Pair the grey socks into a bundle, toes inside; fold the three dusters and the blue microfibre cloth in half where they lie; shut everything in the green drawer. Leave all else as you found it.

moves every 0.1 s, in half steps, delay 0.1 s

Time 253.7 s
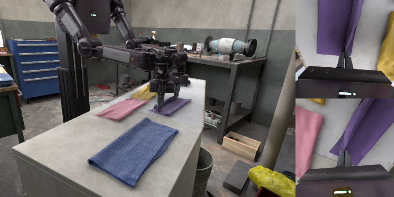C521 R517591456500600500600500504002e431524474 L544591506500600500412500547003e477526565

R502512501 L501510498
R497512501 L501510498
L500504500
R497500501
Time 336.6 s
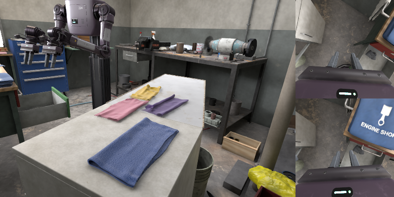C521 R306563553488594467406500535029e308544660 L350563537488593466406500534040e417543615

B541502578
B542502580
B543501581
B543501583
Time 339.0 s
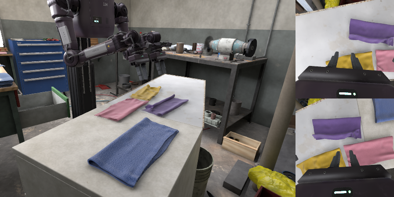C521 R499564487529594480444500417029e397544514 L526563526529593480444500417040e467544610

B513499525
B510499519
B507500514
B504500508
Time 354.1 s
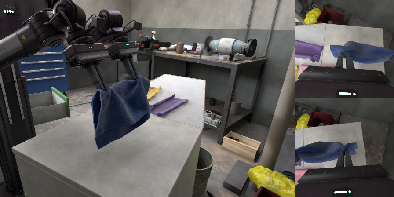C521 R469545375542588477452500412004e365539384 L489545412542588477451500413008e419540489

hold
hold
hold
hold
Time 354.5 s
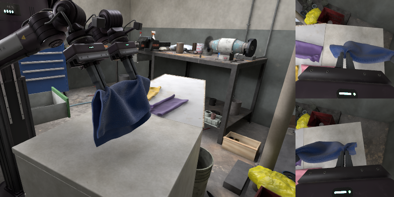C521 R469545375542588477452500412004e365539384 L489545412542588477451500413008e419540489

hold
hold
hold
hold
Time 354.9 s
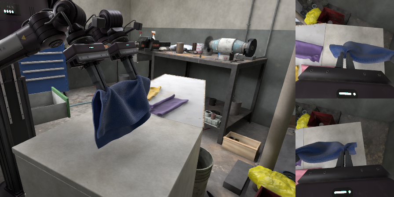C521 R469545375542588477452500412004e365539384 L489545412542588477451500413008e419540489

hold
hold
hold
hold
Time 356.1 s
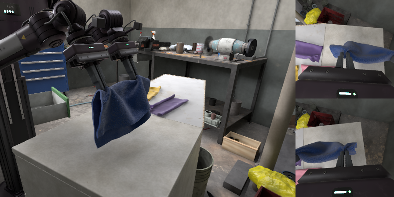C521 R469545375542588477452500412004e365539384 L489545412542588477451500413008e419540489

hold
R485490500498500495500 L485490500498500495500
R472482500495500491500 L471482502497500492500
R463478501495500490500 L464478503495500491500
R465478501495500490500 L464478503495500491500
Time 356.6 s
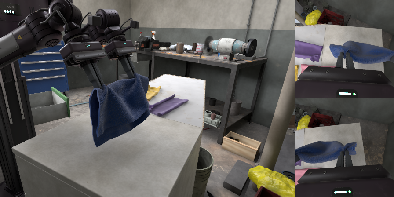C521 R466543375545586475452500412004e362540383 L486543412544586475451500413008e419540492

R467478502495500491500 L467480502495500490500
R468480500495500491500 L470480501495500490500e503500525
R468480500495500491500 L469480503495500491500e503500525
R469480503497500492500 L469480503495500491500
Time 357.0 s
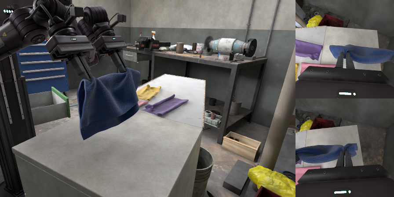C521 R459539375551582472452500412004e354541379 L479539413551582472451500413008e420540499

R480486503498500495500 L480488503
hold
R500500500
hold
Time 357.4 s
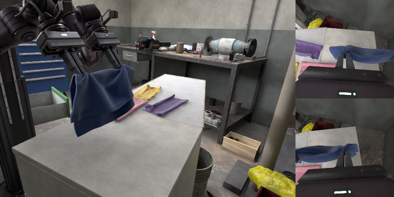C521 R454536375554579471452500412004e350541376 L475536413554579470451500413008e422539503

hold
hold
B500501500
B500504500
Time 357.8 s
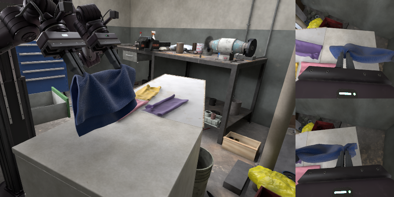C521 R455536375554579471452500412004e350541376 L475536413553579470451500413008e422539503

B500510500
B500516500
B500522500
B500528499
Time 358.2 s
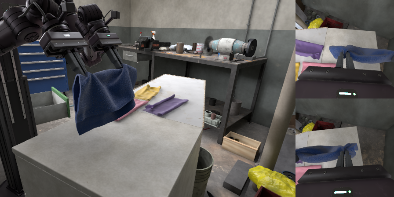C521 R456536378554579471452500412004e352541380 L476536416554579471451501413008e424539506

B500534499
B499539499
B499544500
B500548499
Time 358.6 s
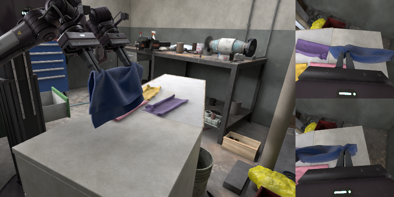C521 R463536391554579471452500412004e358541393 L483536429553579470451500413008e430539519

B500552499
B499556499
L499498502 B499559499
B500562499
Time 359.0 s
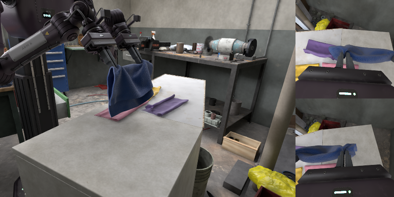C521 R473536411553579470451500413004e369541413 L494536449553579470451500413008e441539539

B500565499
B499566499
B499567499
B500568499
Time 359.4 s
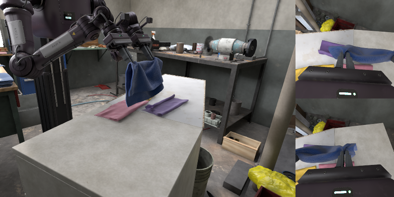C521 R488536439553579470451500413004e385541445 L509536477553579470451500413008e458539570

B500568499
B499567499
B499566499
B500565498
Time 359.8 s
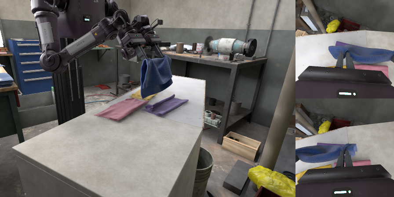C521 R500536462553579470451500413004e395541465 L521536500553579470450500413008e469539590

B500563499
B499560499
B499557499
B500553499
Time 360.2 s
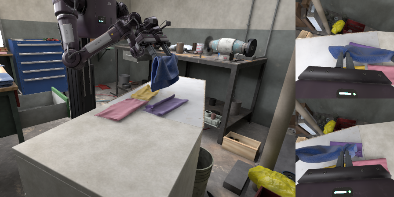C521 R513536487553579470451500413004e408541489 L534536524553579469450500413008e482539615

B500548499
B500544499
B500539499
B499534499
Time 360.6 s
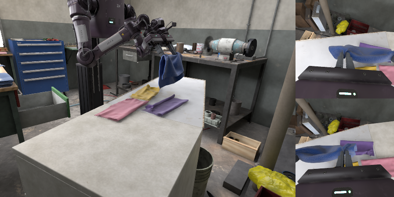C521 R523536506553579469450500413004e418541509 L544536543553579469450500414008e493539634

B499529500
B500523500
B500517500
B500511500
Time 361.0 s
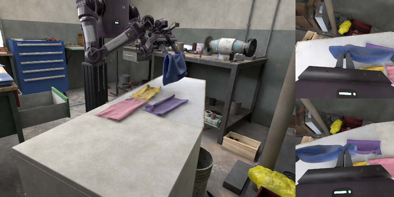C521 R529536518553579469450500413004e425541520 L550536555553579469450500414008e499539645

hold
B499501497
B497499493
B495498487
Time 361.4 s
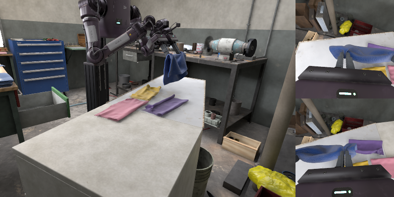C521 R530536520553579469450500413004e426541523 L552536557553579469449500414008e500539648

B493498482
B491498476
B488497471
B486496465
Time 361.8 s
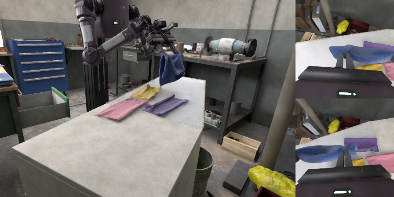C521 R522536515551579467445500416004e418541524 L546536551551579466445500417008e499539644

B484495460
B482495455
B480495451
L497498501500500500497 B479495447
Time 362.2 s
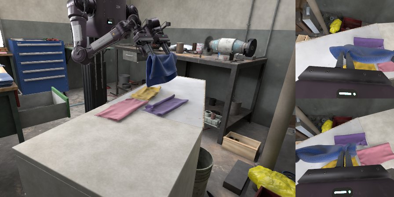C521 R503536505547579461436500423004e401541527 L531536538547579461435500424008e496539637

B477494442
R499498502500502500500 B475494437
B473494434
B472494431
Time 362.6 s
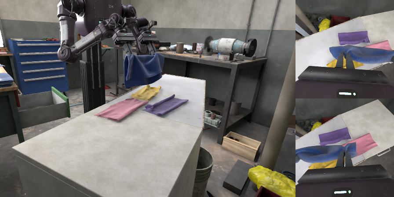C521 R470536495538579452421500439003e371541538 L503536522538579452421500438008e489539624

B471493428
B470493425
B469493422
B469493420
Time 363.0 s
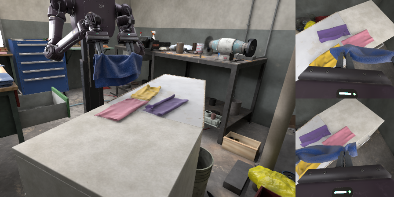C521 R436536492528579446411500455003e350541551 L474536511528579446411500455008e481539615

B468492419
B467492417
B466493417
B466493416
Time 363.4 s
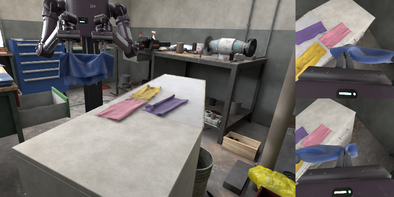C521 R393536497513579440402500479003e325541576 L435536507513579441402500479008e467539606

B466492416
B467492416
B467493416
L501498503 B467493418
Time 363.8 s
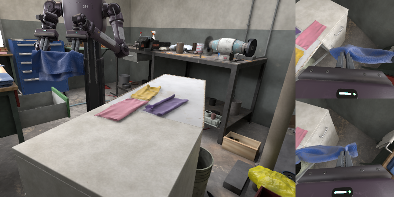C521 R351536514497579439400500505003e306541608 L394536513497579439400500505008e451539600

B467493419
B468493421
B469493423
B470493425
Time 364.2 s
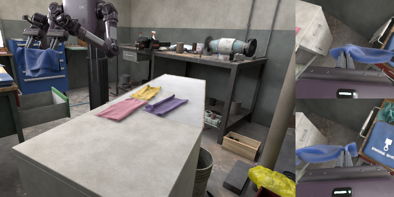C521 R317536540482579442404500529003e296541642 L358536528482579442404500529007e435539598

B472493428
B473493432
L502498501499500502497 B474494435
B475494439
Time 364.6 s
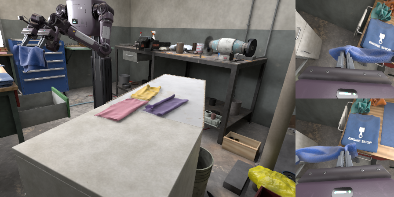C521 R292536570470579447413500550003e295541674 L329536549470579447413500550007e420539600

B477494443
L504500501 B479495447
B481495452
B483495456
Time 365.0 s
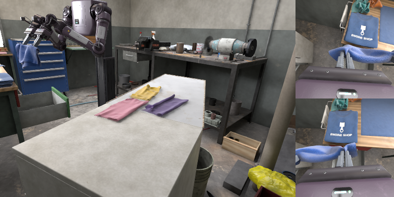C521 R278536597461579453424500565003e299541699 L311536570460579453423500564007e409539604

B485496462
L502498501 B487497467
B489497472
B491497477
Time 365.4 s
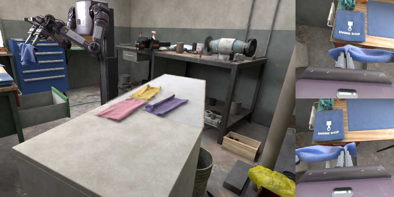C521 R270536617455579458432500573003e304541715 L300536586455579458432500573007e402539608

B493498483
B496499489
B498500494
hold
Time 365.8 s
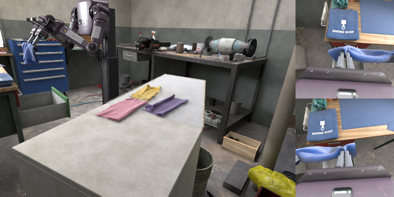C521 R268536626453579461436500577003e307541723 L296536594453579461436500577007e399539610

hold
hold
hold
hold
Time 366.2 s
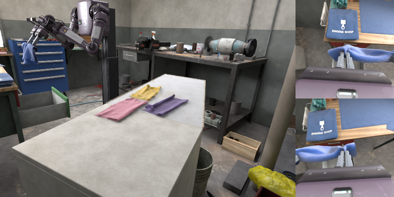C521 R268536626453579461436500577003e307541723 L296536593453579461436500577007e399539610

hold
hold
hold
hold
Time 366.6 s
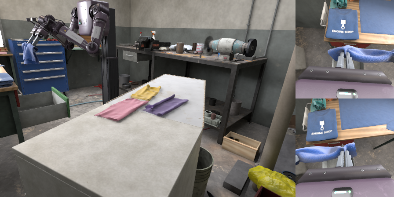C521 R268536626453579461436500577003e307541723 L296536594453579461436500577007e399539610

hold
hold
hold
hold
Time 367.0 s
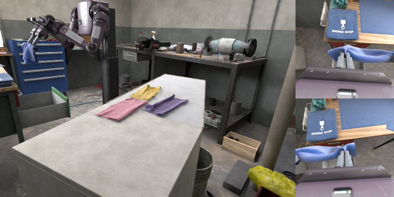C521 R268536626453579461436500577003e307541723 L296536594453579461436500577007e399539610

hold
hold
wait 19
R502504501 L502504501
R502514501e501516496 L502514501e497516503
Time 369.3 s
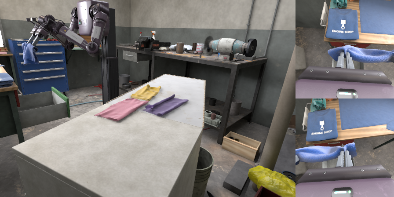C521 R268536626453579461436500577003e307541723 L296536594453579461436500577007e399539610

R501526503e500530496 L501526503e495530502
R501536503e500538496 L501534503e495540502
R502542501e500540500 L502542501e499542502
R502550501e501542503 L502550501e503544503
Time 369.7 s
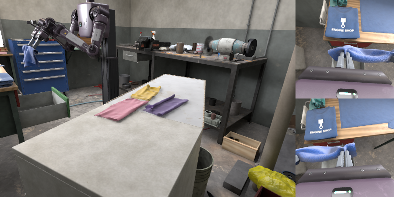C521 R268542626453579461436500577003e307547723 L296542594453579461436500577007e399545610

R501548503e501542503 L502548501e501542503
R501542503e501540498 L501542503e499542504
R502534501e500540496 L501534503e497540503
R502536501e500540496 L501536503e497540503
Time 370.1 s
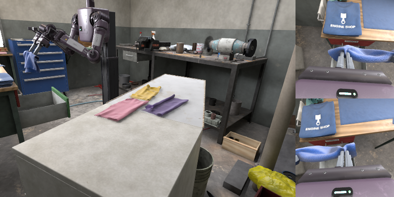C521 R268553626453579461436500577003e307556724 L296553593453579461436500577007e400554610

R502538501e499540497 L502538501e497542503
R501540503e499540497 L502540501e499542504
R501536503e500540496 L502538501e497542503
R502536501e500540496 L501538503e497542503
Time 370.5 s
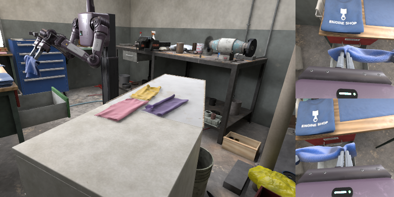C521 R268561626453579461436500577003e307565724 L296561593453579461436500577007e400563610

R502538501e500540496 L501536503e497540503
R502540501e501540498 L502538501e499540502
R501538503e501540498 L502538501e497540503
R501536503e500540496 L502536501e497540503
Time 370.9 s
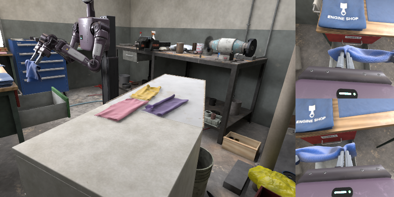C521 R268570626453579461436500577003e307574724 L296570594453579461436500577007e400572610

R502538501e499540497 L501538503e497542503
R502538501e499540497 L501538503e497542503
R501534503e500540494 L502534501e495540502
R501522503e499536491 L502522501e491536501
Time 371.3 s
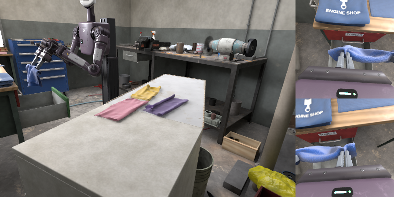C521 R268579626453579461436500577003e307583724 L296579594453579461436500577007e399581610

R502510501e499520491 L501510503e493520502
Re500504496
hold
hold
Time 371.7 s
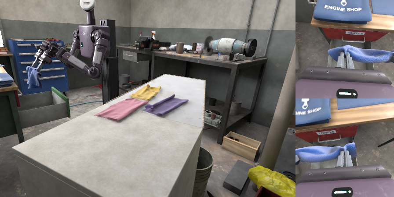C521 R268582626453579461437500577003e307587723 L296582594453579461436500577007e398586610

L502500501
hold
R500508500501500498500 L503508499501500498500
R500532496507500492500 L501532496507500492500
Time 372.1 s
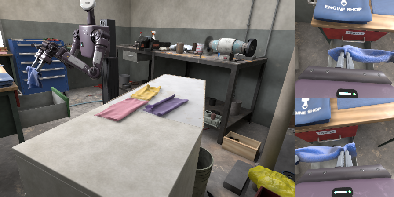C521 R268582626453579461436500577003e307587723 L296582594453579461436500577007e399585610

R499554491511500487500 L501554492511500487500
R498562488514498486500 L499564491512498485500
R498562488515498484500 L500564489515498484500
R499562491513500484500 L502562490515500484500
